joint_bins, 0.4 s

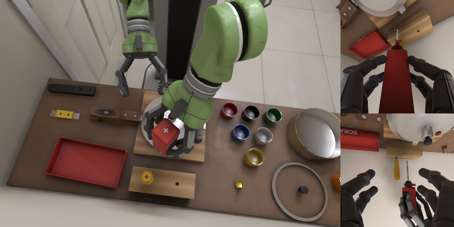R joints -24 -57 50 114 152 56 90, 457 -82 203, 85 18 -50, -21 98 0, 80, tips 18 -48 147, 18 48 147, -18 48 147, -18 -48 147. L joints -17 -7 83 43 154 111 38, 600 -2 266, 41 -29 -86, 58 81 0, 35, tips 18 25 146, 18 -26 146, -18 -26 146, -18 25 146. Torso joints 770. Base. Camera 716 1 695, -38 0 -93, -12 99 4

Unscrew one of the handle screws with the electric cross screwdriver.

130 131 132 123 131 129 124 162 128 128 128 128 128 128 128 128 128 128 128 128 128 120 130 137 142 149 70 42 128 128 128 128 128 128 128 128 128 128 128 128 127 128 128 128
